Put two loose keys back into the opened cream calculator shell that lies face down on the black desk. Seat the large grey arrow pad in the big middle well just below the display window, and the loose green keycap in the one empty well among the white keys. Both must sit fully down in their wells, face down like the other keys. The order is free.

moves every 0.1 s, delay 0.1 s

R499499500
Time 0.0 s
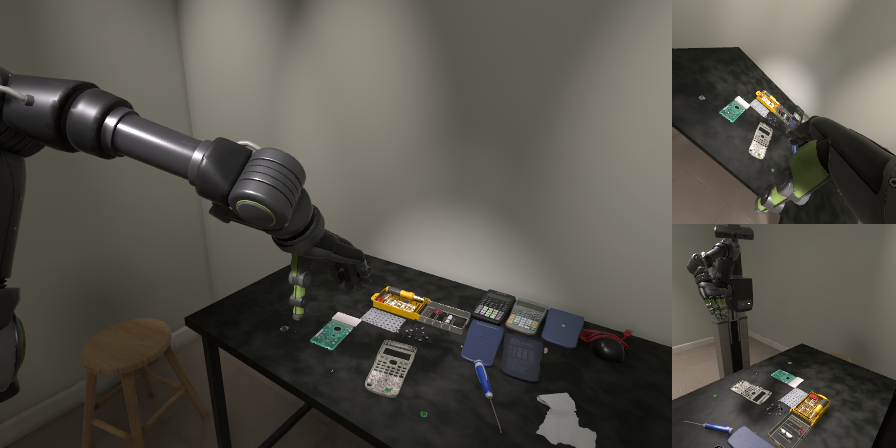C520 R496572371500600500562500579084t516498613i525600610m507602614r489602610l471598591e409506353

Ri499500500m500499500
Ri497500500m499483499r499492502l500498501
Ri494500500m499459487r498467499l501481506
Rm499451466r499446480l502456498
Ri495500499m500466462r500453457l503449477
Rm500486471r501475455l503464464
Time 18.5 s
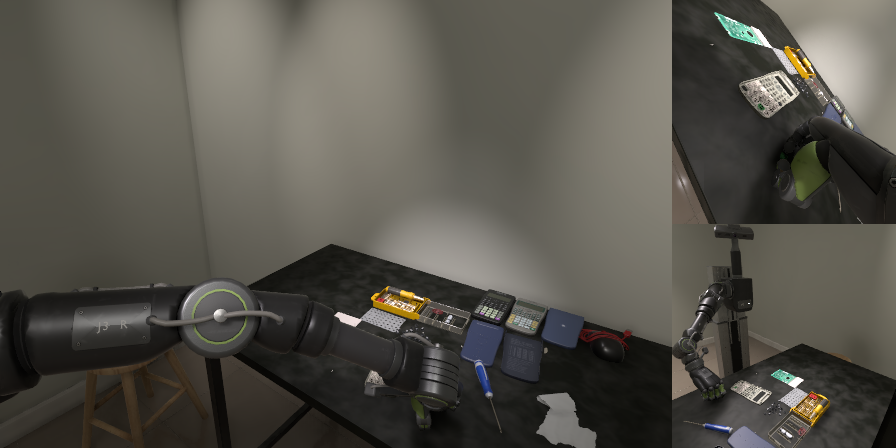C520 R541642380505600497530502595006t518536597i521565596m506550571r488546564l474544558e465567347

R498499500500500500500
hold
hold
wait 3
R499499499t500504500i501496500
hold
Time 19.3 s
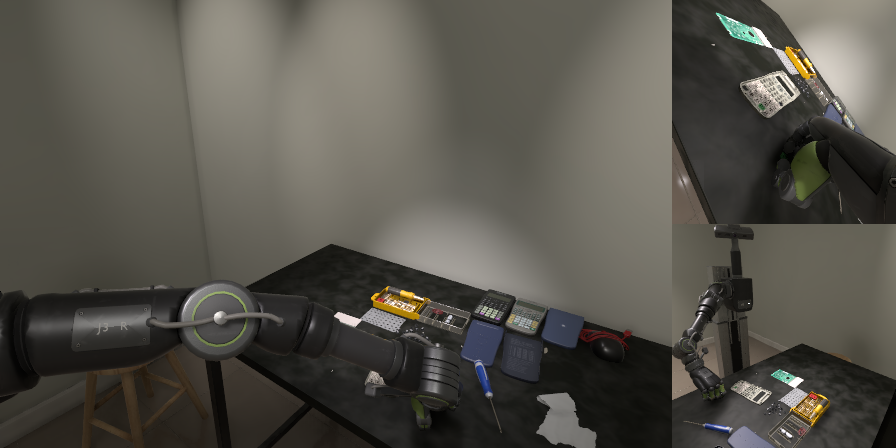C520 R541642380504600497530502595005t519536597i521565596m506550571r488546564l474544558e465568347

Rt500504500
Rt500504500i500495499
Rt500499500i500499500
Rt500500499i500499499m500500498r500500499l500500499
R499499500r500500498l500500498
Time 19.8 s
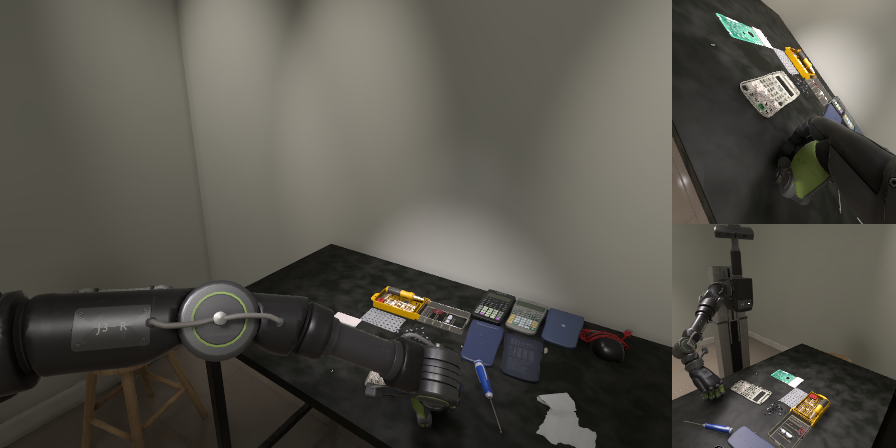C520 R541642380504600497530502595000t518539597i522561597m506550571r488546564l474544558e465568347

R499497500t500502499i500498499m500500497
R499494500r500500498l500500498
R498491500r500500498
R498489500
R498489500
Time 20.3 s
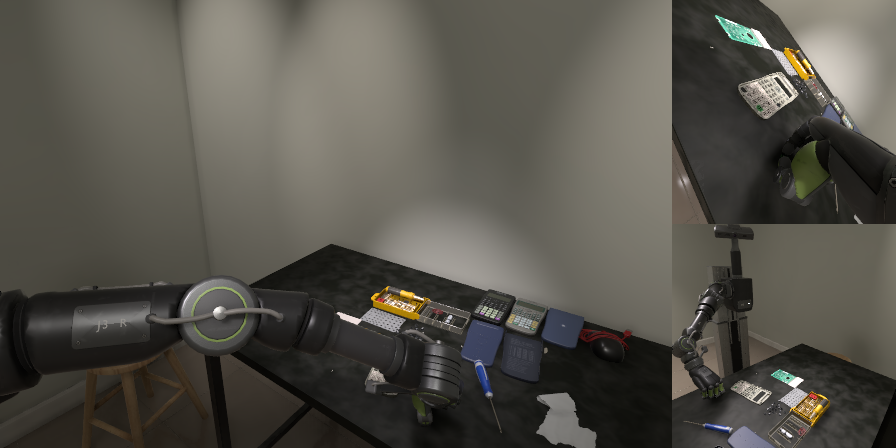C520 R542641380504600497530502595000t518540597i522560596m506550568r488546561l474544556e465566347

R499491500
R499494500m500500499
hold
hold
hold
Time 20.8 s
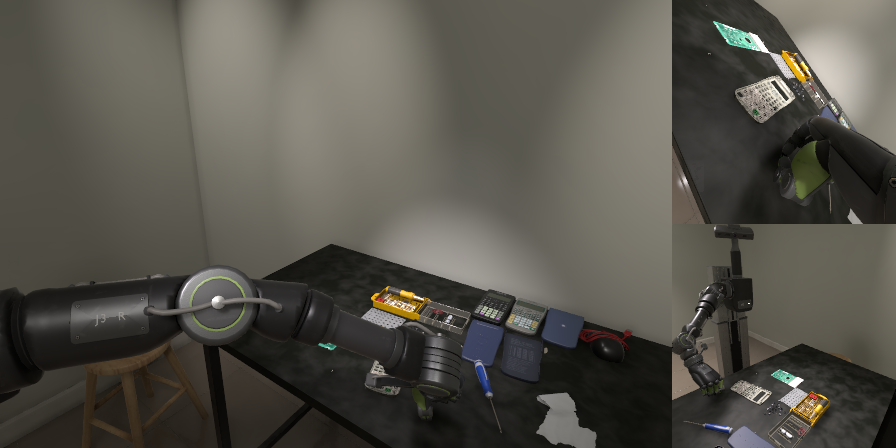C520 R541638380504600497530502595000t518540597i522560596m506550567r488546560l474544555e464563348

R495486503499502501500
R490474507499504503500
R477474518499505505500
R464485527499506506500
R456494534498507506500
R455499534498507506500
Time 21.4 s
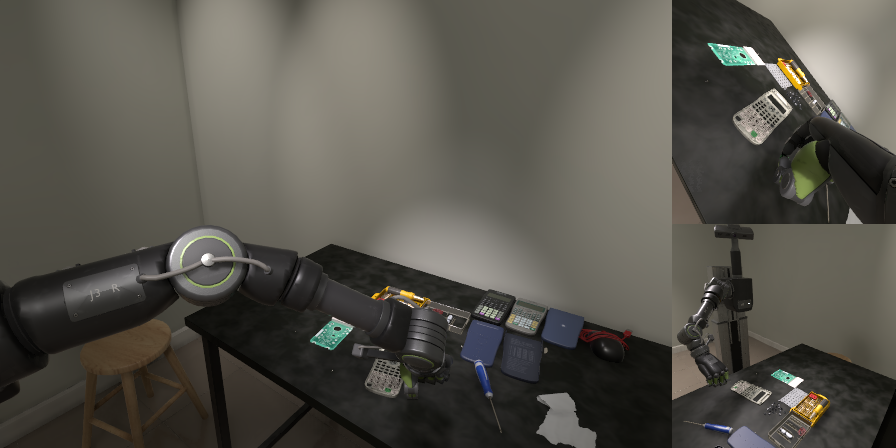C520 R534630386499600496535505593000t518540597i522560596m506550567r488546560l474544555e460552356

R462508528499506506500
R472517521499505506500
R484521511500504505500
R492519505500503503500
R497511501
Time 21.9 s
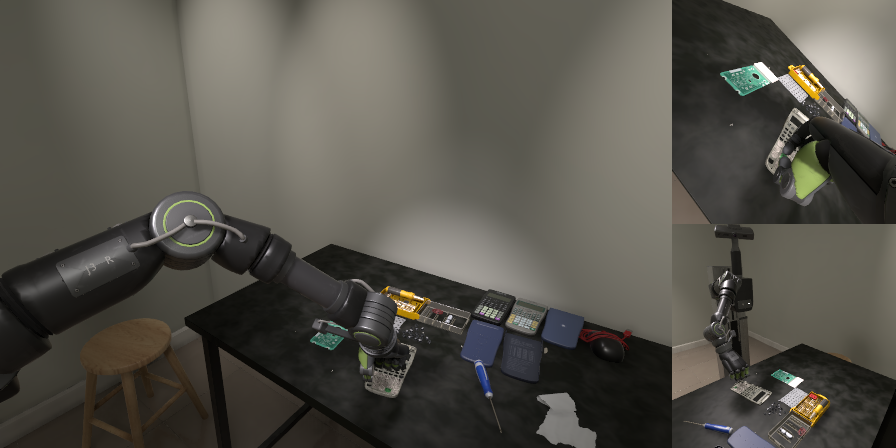C520 R518635398489599494544510589000t518540597i522560596m506550567r488546560l474544555e451547367

hold
R499500500
hold
hold
R500500500
R500502500
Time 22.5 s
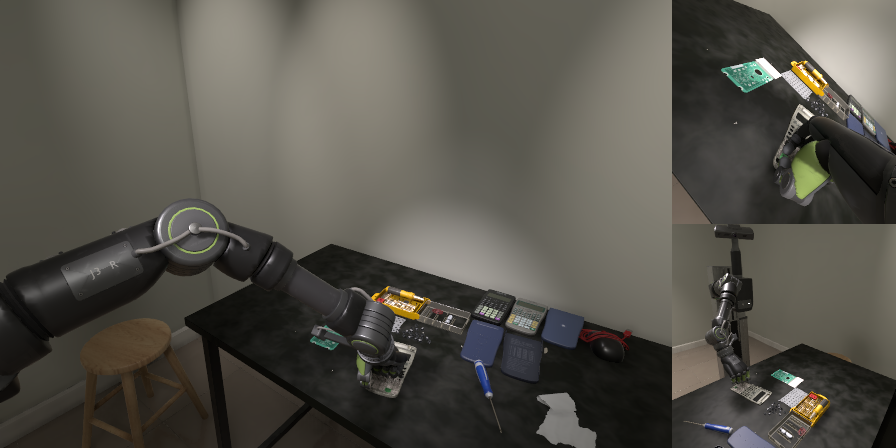C520 R518639398488599494545511589000t518540597i522560596m506550567r488546560l474544555e451549367

R500504500
R499504500
R499503500500501500500
R499502500
R499501500
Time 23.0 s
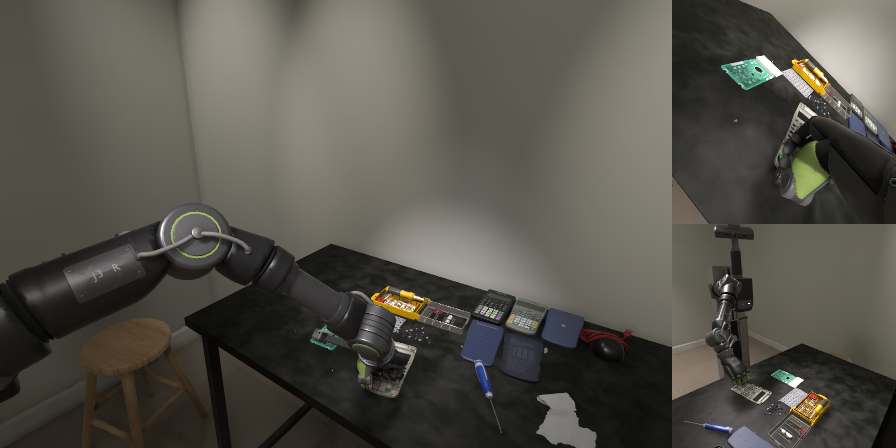C520 R518640398488599494545511589000t518540597i522560596m506550567r488546560l474544555e452550367

R499501500
R499501500
R499501500
R499499500
hold
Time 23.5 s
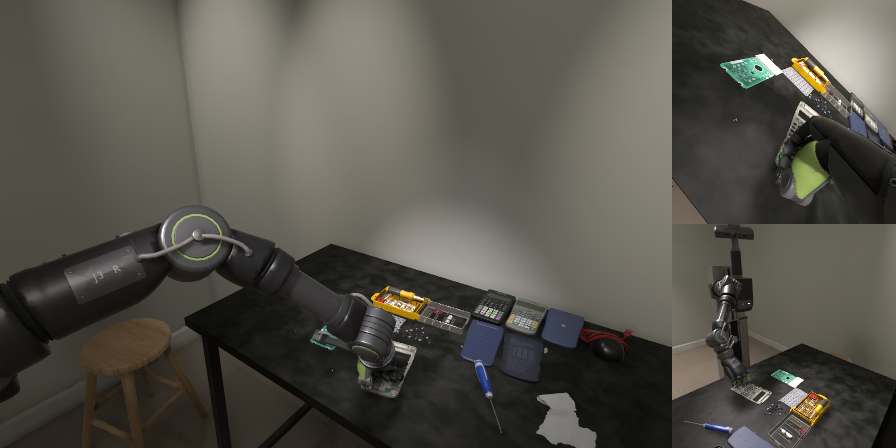C520 R518641398488599494546511588000t518540597i522560596m506550567r488546560l474544555e452551367

hold
hold
hold
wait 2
Rt500501500i500499500
Rt500499500i500501500
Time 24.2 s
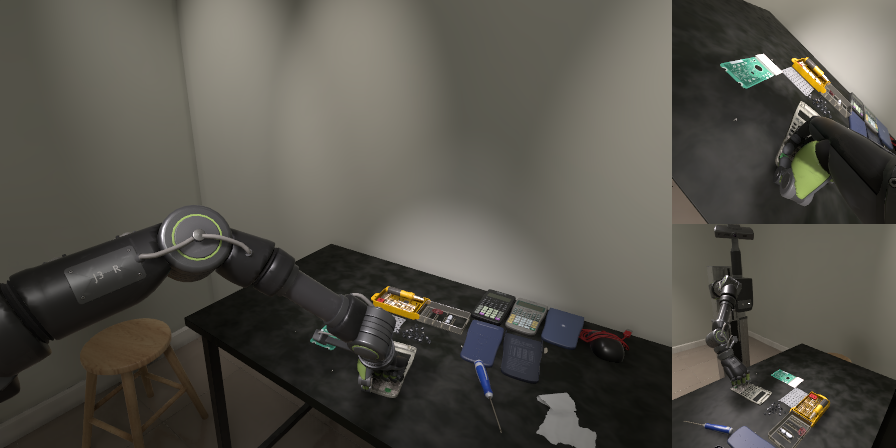C520 R518641398488599494546511588000t518540597i522560596m506550567r488546560l474544555e452551367

Rt500498500i500502500
Rt500497500i500503500
Rt500496500
Rt500497500
hold
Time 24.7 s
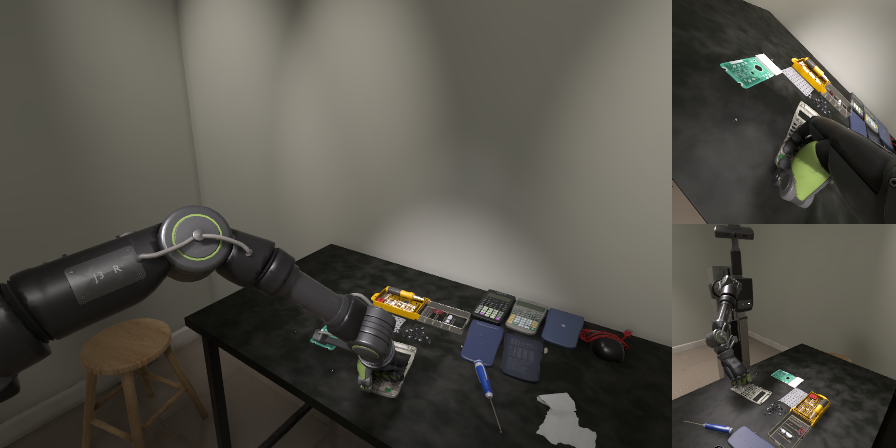C520 R518641398488599494546511588003t518537596i522563596m506550567r488546560l474544555e452551367

hold
R498498500
R498496500t500501501i499502501m500500502r500500501l500500501
R499493500m500500503r500500502l500500502
R499491499r500500503
R500490499
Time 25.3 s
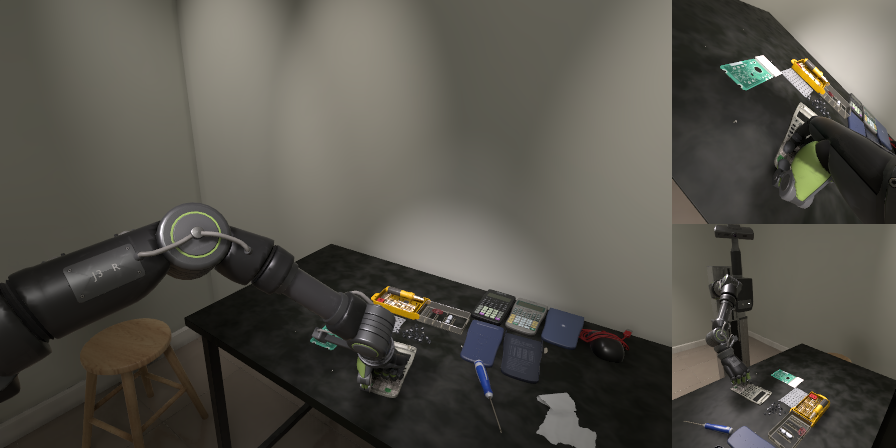C520 R518640398488599494546511588005t518537597i521565597m506550569r488546561l474544557e452550367

R501490498t500499500m500500501l500500501
R501492499i500500499m500500501
hold
hold
R499499500
hold
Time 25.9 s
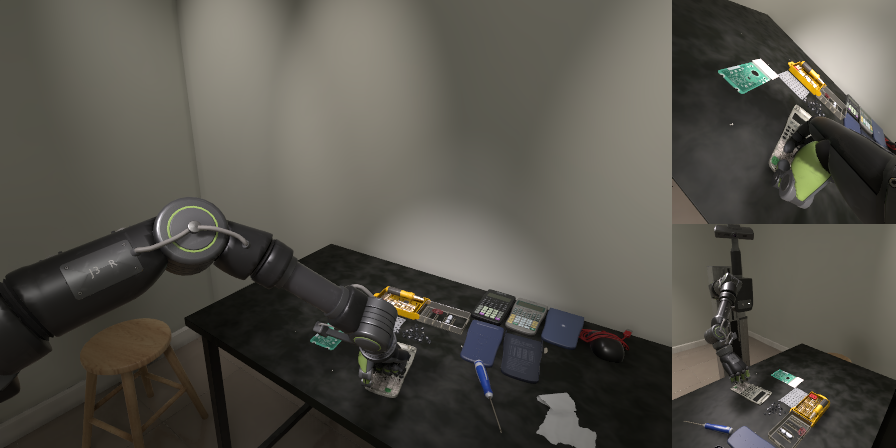C520 R519637398488599494546511588006t518536597i521565597m506550570r488546563l474544558e451548367

R498500498
R496502495500500498500
R495505493500500497500
R495507492500499497500
R496508494500499498500
R498506497500500499500
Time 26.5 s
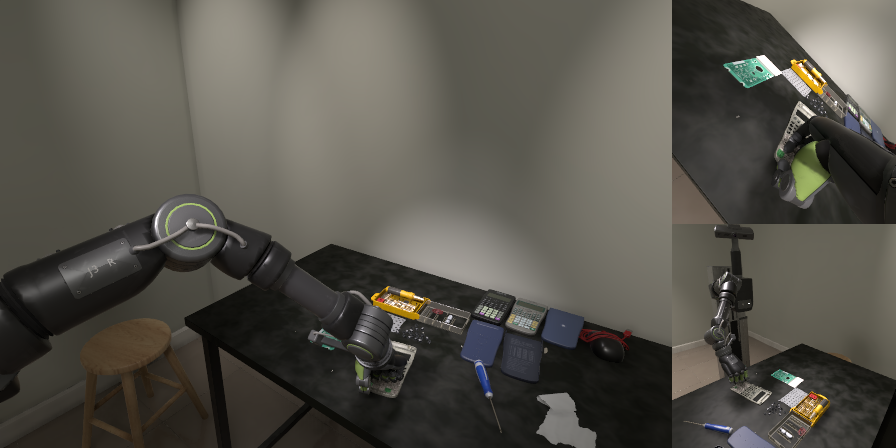C520 R517639396491599494545509589006t518536597i521565597m506550570r488546563l474544558e451547367

R498505499
R499502500
R498502500
R498502500i500500501
R499501500
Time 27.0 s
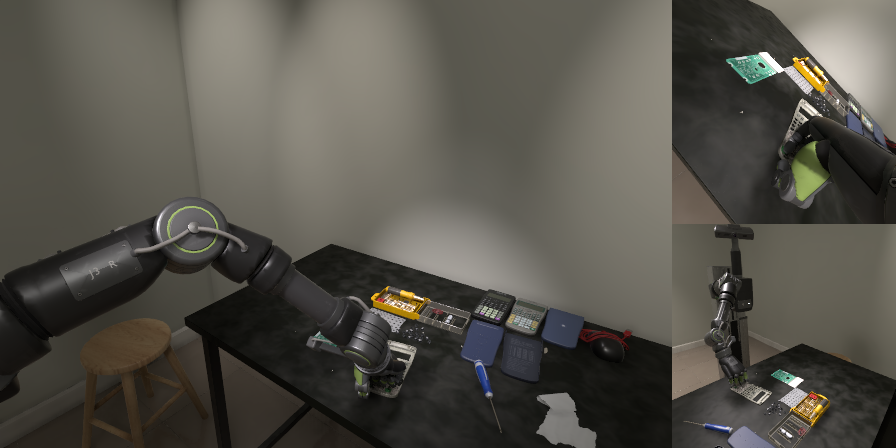C520 R517641395491599494546509589005t518536597i521565596m506550570r488546563l474544558e451548367

hold
R500500499
hold
R499498499
R499494500i499501501
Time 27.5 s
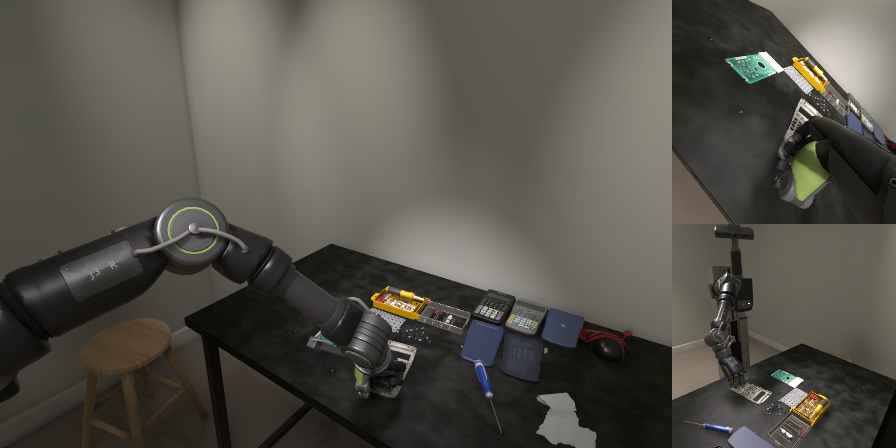C520 R517641395491599494546509589005t518536597i521564596m506550570r488546563l474544558e451548366

R500491502
R501489505
R502490507
R502492507i500500499
R501495505
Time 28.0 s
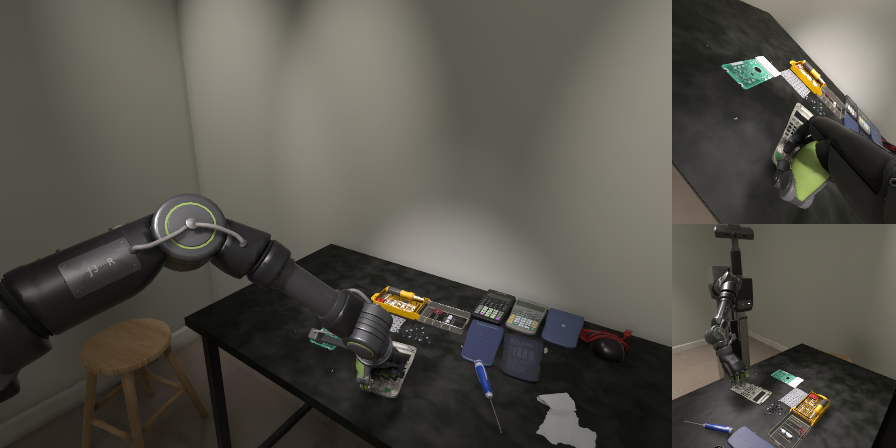C520 R518638397491599494546509589006t518536597i521565597m506550570r488546563l474544558e451547367

hold
hold
R499497500t500499500i500501500
R498489499t500494501i499506501
R497479498t500489500i498512501
R493468496t500488500i498512501
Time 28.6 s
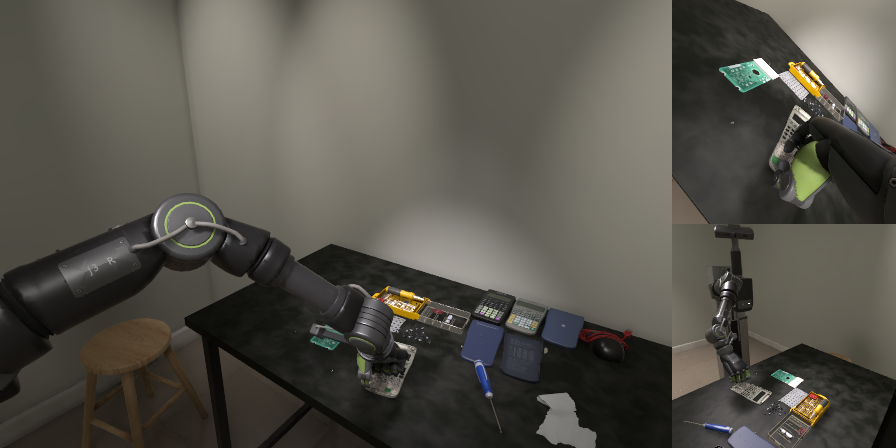C520 R518636398491599494546509589007t518535597i521566597m506550570r488546563l474544558e450547367

R488462494t500491500
R483459490
R479460488
R479465487
R481473488
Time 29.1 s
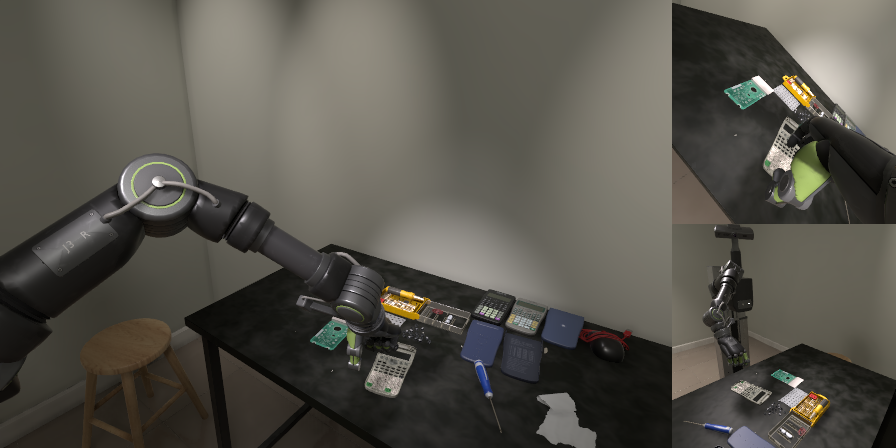C520 R513619394492599495546509588025t518523598i519578598m506550570r488546563l474544558e442533368

R488485492
hold
R498499500
hold
hold
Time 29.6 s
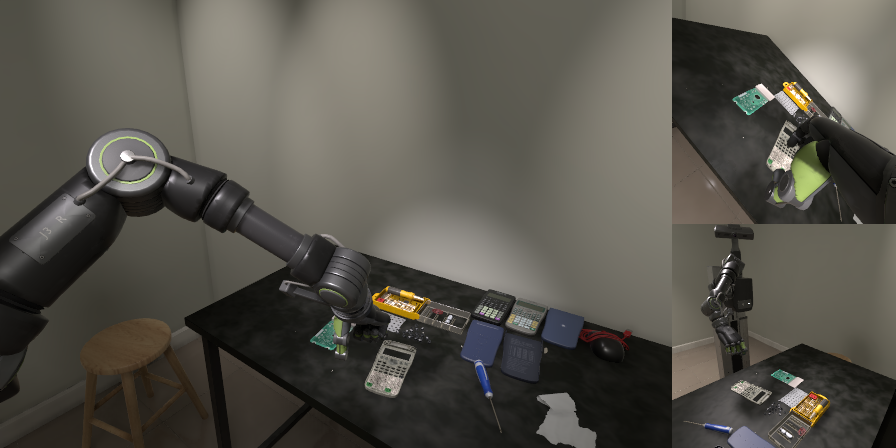C520 R508612391491599494546509589025t518523598i519578598m506550570r488546563l474544558e437527367

hold
hold
hold
hold
hold
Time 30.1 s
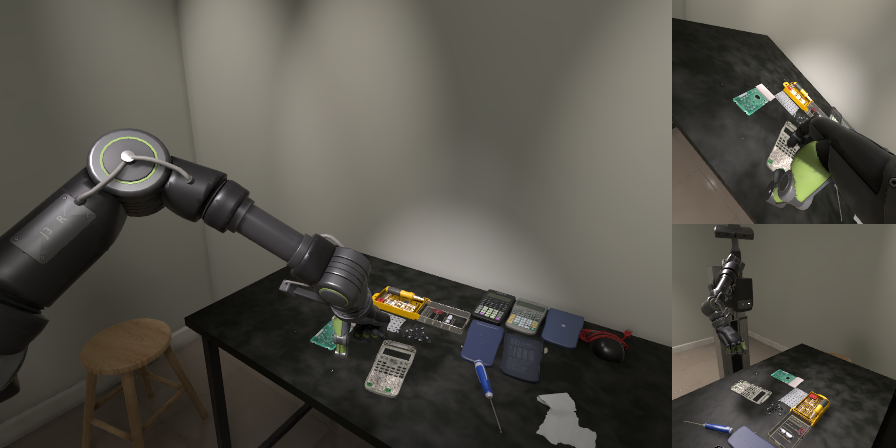C520 R508612391491599494546509589025t518523598i519578598m506550570r488546563l474544558e437527367

hold
hold
hold
hold
hold
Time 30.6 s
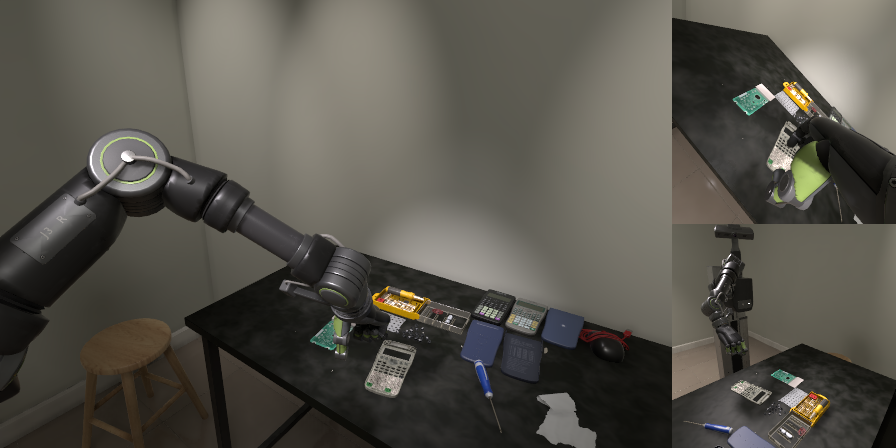C520 R508612391491599494546509589025t518523598i519578598m506550570r488546563l474544558e437527367

done
